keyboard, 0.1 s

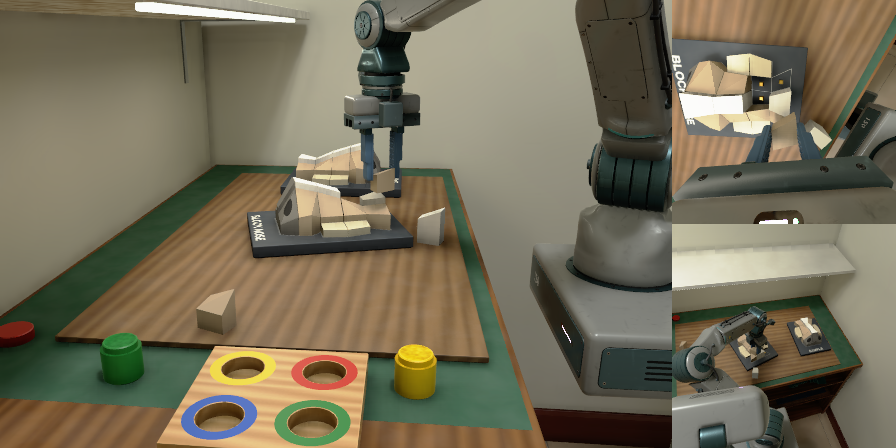R 72 214 968, 1 100 0, 95 -1 32, 34. Base. Camera 334, 0 30 95, 100 0 0

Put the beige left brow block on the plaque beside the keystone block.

> a6 f2 w18 e2 x34
